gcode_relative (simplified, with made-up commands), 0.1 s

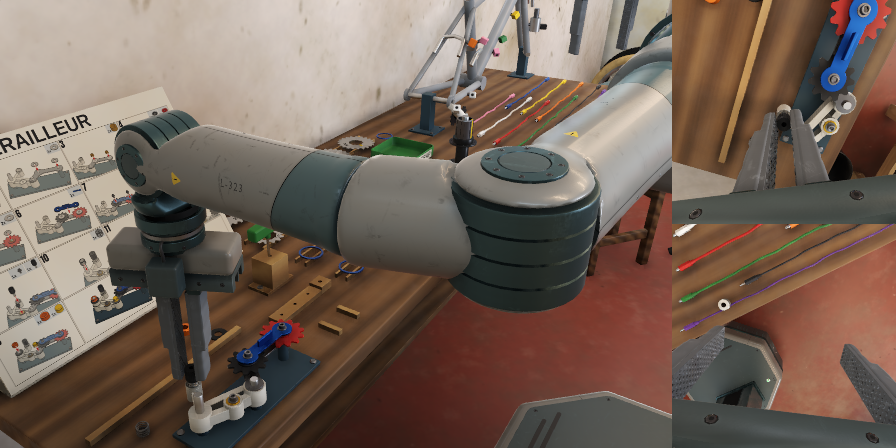R 326 -500 1009, 0 0 -100, -56 -83 0, 128. L 456 694 845, 0 0 -100, -89 -47 0, 15. Base. Camera 3 1075 1323, 49 -74 -46, -83 -56 0

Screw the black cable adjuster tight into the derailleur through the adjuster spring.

T2 G91 G1 X0.0 Y0.0 Z0.0 A-0.1 B0.1 C-11.4 S0.0
